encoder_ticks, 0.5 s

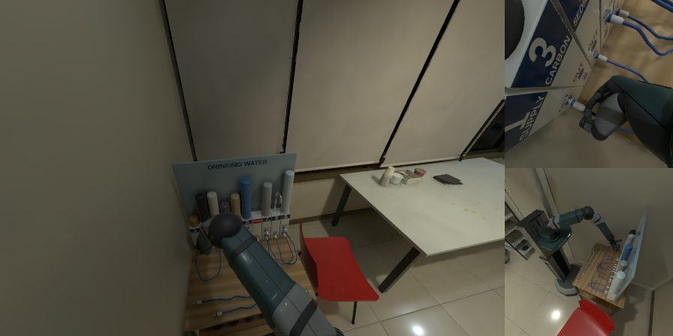R joints -31 69 82 4 137, 624 359 885, 42 74 -53, 5 -61 -79, 0, tips 18 38 107, 19 53 108, 7 45 62. Torso joints 802. Camera 26 156 1775, 83 -16 -54, -19 -98 0
1691,2833,2976,2095,3608,0,18,38,107,19,53,108,7,45,62,802

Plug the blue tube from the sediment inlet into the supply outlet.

1696,2847,2939,2114,3596,0,20,53,97,22,40,99,7,44,63,802
